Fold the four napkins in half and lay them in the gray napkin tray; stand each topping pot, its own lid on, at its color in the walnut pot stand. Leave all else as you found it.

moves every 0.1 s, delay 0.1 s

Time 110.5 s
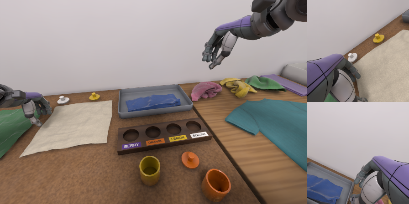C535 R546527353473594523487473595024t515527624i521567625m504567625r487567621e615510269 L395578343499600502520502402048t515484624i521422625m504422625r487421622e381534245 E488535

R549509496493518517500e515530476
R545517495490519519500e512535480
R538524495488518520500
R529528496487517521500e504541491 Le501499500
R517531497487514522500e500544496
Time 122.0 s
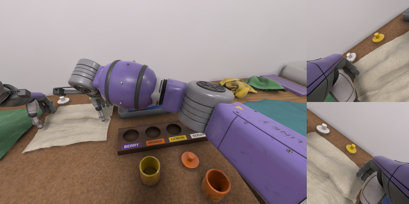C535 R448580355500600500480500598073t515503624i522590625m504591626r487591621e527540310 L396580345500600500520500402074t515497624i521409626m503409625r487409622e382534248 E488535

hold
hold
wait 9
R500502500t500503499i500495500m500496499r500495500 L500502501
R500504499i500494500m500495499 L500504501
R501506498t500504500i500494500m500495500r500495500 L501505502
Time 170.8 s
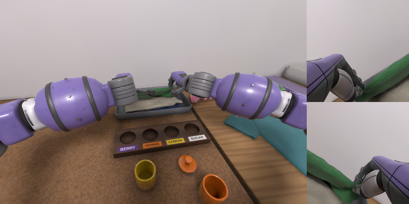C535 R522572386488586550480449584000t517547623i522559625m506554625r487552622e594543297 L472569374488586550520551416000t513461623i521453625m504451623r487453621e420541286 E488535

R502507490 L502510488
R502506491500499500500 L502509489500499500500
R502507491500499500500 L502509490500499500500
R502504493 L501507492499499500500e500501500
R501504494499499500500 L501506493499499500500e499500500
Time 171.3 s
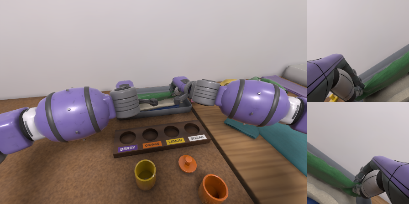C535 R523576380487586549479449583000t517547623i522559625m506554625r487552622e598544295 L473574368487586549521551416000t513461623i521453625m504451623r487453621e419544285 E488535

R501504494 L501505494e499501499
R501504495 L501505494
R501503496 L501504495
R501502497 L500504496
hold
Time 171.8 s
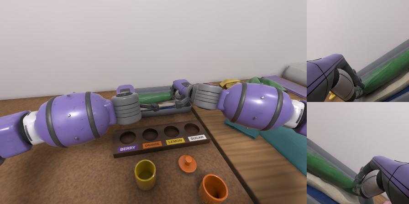C535 R524578378487587548478450584000t517547623i522559625m506554625r487552622e599544293 L474577365487587548522550416000t513461623i521453625m504451623r487453621e418545285 E488535

hold
L500500500
hold
R500500500t503532481i497481492m499488494 Lt507467483
R500500499t501521488i498487494m499494496r500504500 Lt505477490i498513493m501501499r500494501
R501500498t499497498i499499499m499506499r500511500 L500500499t503497499i499493501m500489502r500489501
R501500498500501500500t499480501i501507500m500514500r500516500 L500500498500501500500t502512501i500482500m500482502r499481501
R501500498t498477502i500509501m500515501r500511500 L500500498t503516502i500481501m500484502r500484500
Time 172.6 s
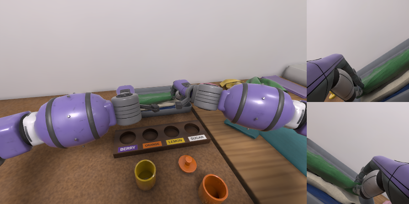C535 R524578377487587548478450584000t517546622i521560624m504555624r487557622e600544293 L474577364487587548522550416000t512460622i521450625m504447624r487448622e418545285 E488535

R500499498500501500500t499481502i500509501m500510501r500507500 L500500499500501500500t502516502i500484500m500490501r500489499
Rt500493501i500503501m500503501 Lt500507501i500494500m500497500
Lt500501500
Rm500499500 Li500501500
hold
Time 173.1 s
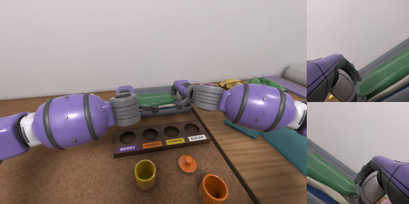C535 R524578377488587549479450584029t515525625i521568626m504569626r487569622e600544293 L474577364488587548521550416028t515475624i521431625m504431625r487431621e417545284 E488535

hold
R500496497498500499500 L501496497498501499500
R501490494496501499500 L501490494496501499500
R502482489493502499500 L501482491493502499500
R503478485490502498500 L501477489490502498500
R502475485489502497500 L499475488489502497500e495479500
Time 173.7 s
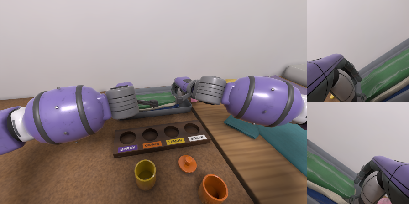C535 R525572373490590542480457588028t515525625i521568626m504568625r487569622e600542293 L475572360490590542520543412028t515475624i521432625m504431625r487431621e416543284 E488535

R501475486488502497500 L497475489488501497500
R498475486488501497500e495479506 L495475489488501498500
R497473487488501497500 L493475489488501498500
R494473487488501498500 L489475489488501498500
R492476488489501498500 L487477490489501498500
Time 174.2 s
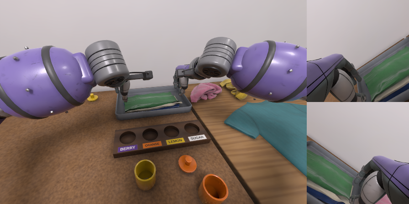C535 R525559365496597522481477596028t515525625i521568626m504568625r487569622e599531295 L472559354495597522519522405028t515475624i521432625m504431625r487431621e414532284 E488535

R493481491491500498500 L489482492491501498500
R495487495494500498500 L492488495494500499500
R497493497 L496494498
R499498499499500500500 L499498500499500500500
hold
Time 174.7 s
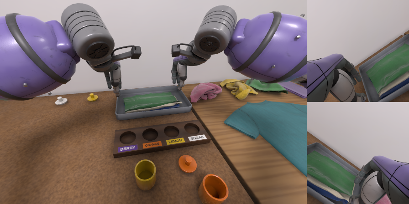C535 R522552360498599511481489598028t515525625i521568626m504568625r487569622e594526299 L468552350498599510519511402028t515475624i521432625m504431625r487431621e412527282 E488535

hold
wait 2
B498502502
B491506508
B481512517
B470518525
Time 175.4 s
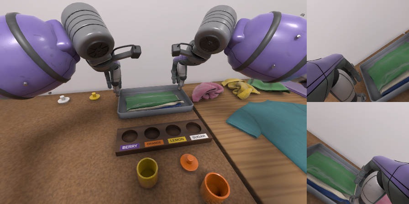C536 R522552360498599510481490598028t515525625i521568626m504568625r487569622e594526299 L468552350498599510519510402028t515475624i521432625m504431625r487431621e413527283 E488535

B462523532
B454527538
B448531544
B445533547
B443533548
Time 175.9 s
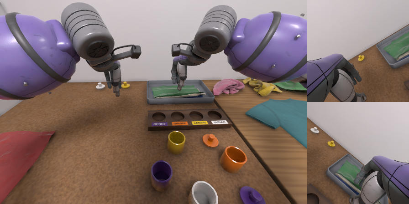C535 R522552361498599510481490598028t515525625i521568626m504568625r487569622e597526300 L468552350498599510519510402028t515475624i521432625m504431625r487431621e415527287 E488535

B444532547
B447531545
B452528542
B458525536
B465521530
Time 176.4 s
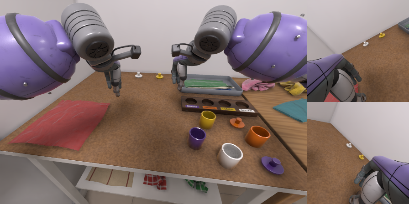C535 R522552361498599511481489598028t515525625i521568626m504568625r487569622e596526300 L468552350498599510519511402028t515475624i521432625m504431625r487431621e414527287 E488535

B475515521
B486509513
hold
hold
hold
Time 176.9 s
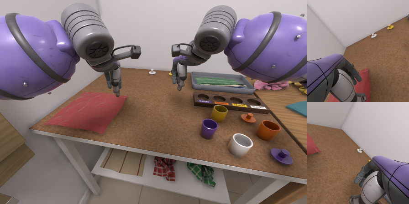C535 R522552361498599511481489598028t515525625i521568626m504568625r487569622e594526299 L468552350498599510519511402028t515475624i521432625m504431625r487431621e412527282 E488535

hold
hold
hold
hold
E505500
E525500
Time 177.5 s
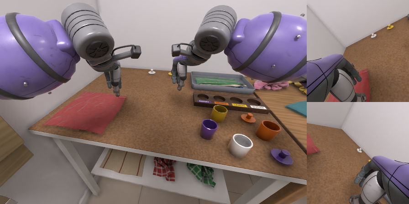C535 R522552361498599510481489598028t515525625i521568626m504568625r487569622e594526299 L468552350498599510519510402028t515475624i521432625m504431625r487431621e412527282 E488535

E555500
E584500
E597500
E589500
E561500
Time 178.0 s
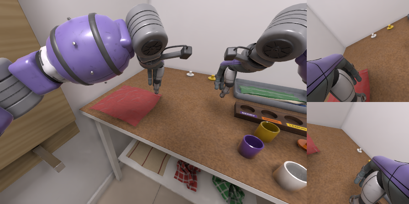C535 R563552345502599510515489598028t515525625i521568626m504568625r487569622e610526263 L509552354501599510485510402028t515475624i521432625m504431625r487431621e433527309 E508535

hold
hold
hold
hold
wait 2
L498503506500502500500t500503500i500497500m500497500r500497500
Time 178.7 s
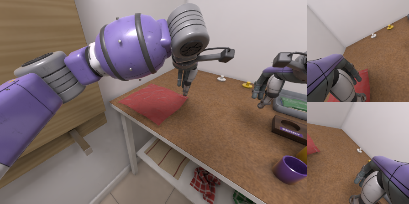C535 R580552334503599510530489595028t515525625i521568626m504568625r487569622e613526245 L528552351503599510470510405028t515475624i521432625m504431625r487431621e446527318 E517535

L495507513499504500500t500508500i500492500m500492500r500492500
L492514521498507501500t500513500i500487500m500487500r500487500
L490519526498510501500t500516500i500484500m500484500r500485500
L490524527497511501500t500514500i500487500m500487500r500487500
L491526525497511501500
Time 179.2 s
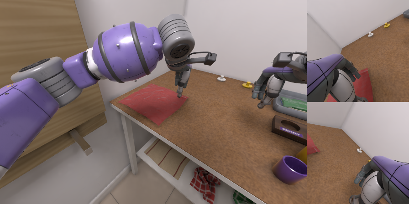C535 R580552334503599510530489595028t515525625i521568626m504568625r487569622e613526245 L525557359503600507460508409054t515487624i521418626m504418625r487418621e442531318 E517535

L492529523498511501500
L492530520498510501500
L493533517498510501500e495513498
L495533514498509501500e499511499
L496529510498507501500
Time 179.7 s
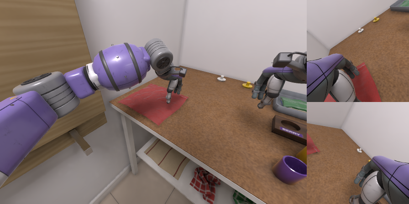C535 R580552334503599510530489595028t515525625i521568626m504568625r487569622e613526245 L521573370501600502443502418070t515496624i521411626m504411625r487410621e439538317 E517535

L498522506499505501500
L499513503
L500509501
L500508500
L500509500
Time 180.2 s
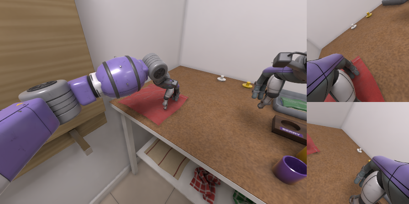C535 R580552334503599510530489595028t515525625i521568626m504568625r487569622e613526245 L519583373500600500437500423070t515496624i521411626m504411625r487410621e439543317 E517535

L500509500
L500507500
hold
hold
hold
